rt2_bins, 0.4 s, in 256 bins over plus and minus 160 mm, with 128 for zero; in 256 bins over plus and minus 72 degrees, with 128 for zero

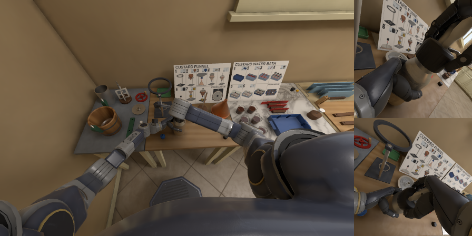R 477 -118 209, 1 1 -100, 91 -42 1, 65, tips 15 6 124, 21 86 125, 4 85 126, -12 83 122, -28 83 109. L 469 -129 97, -41 -85 -34, -90 44 0, 71, tips 15 -8 124, 21 -98 126, 4 -90 125, -13 -92 122, -28 -94 107. Base. Head -13 57. Camera 102 -16 768, 53 -12 -84, -22 -98 0

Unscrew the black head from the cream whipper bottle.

0 128 128 127 128 128 128 130 132 168 114 127 104 124 129 119 126 128 129 128 128 130 128 128 128 128 128 128 128 107 128 128 128 128 128 128 128 128 128 128 128 128 128 128 128 128 128 128 128 128
